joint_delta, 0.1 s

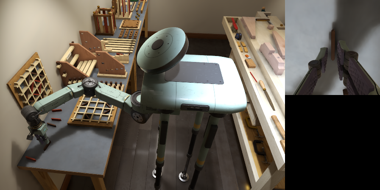R joints 25 99 -91 77 -81 92 -29, 812 144 60, 0 0 -100, 99 -15 0, 17. Torso joints 615. Base. Camera 129 834 1133, 9 -73 -68, -99 -11 -1

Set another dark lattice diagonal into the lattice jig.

R501497498501497496502500 B500500500
